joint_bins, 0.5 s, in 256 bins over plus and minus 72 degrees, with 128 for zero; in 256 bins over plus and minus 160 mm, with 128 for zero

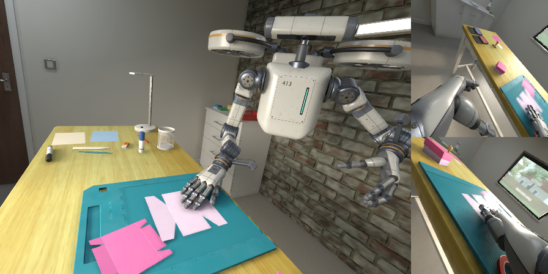R joints -12 12 -10 109 -21 -48 38, 435 -211 867, 29 -9 -95, 92 -23 31, 28, tips 55 104 75, 26 141 100, 5 153 102, -17 145 97, -40 122 85. L joints -29 50 19 132 67 -48 72, 373 182 1046, 19 -86 -48, -87 -38 33, 96, tips 15 12 123, 21 -106 124, 4 -106 125, -13 -107 122, -28 -104 102. Torso joints 680. Camera 976 -86 1272, -92 -26 -29, -31 94 12

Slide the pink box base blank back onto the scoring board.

128 128 128 127 128 129 128 75 128 128 128 127 129 127 128 128 128 128 128 128 128 128 128 128 128 128 128 128 128 128 255 128 128 128 128 128 128 128 128 128 128 128 128 128 128 128 128
